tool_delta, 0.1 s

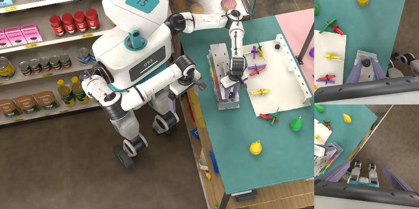R 42 1361 809, 0 100 0, -76 0 -64, 128. L 285 1608 985, 0 100 0, -88 0 -47, 38. Base. Camera 1728, -5 86 50, 100 6 0

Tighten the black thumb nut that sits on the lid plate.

R500500500 L500500500500500446500 B500500500
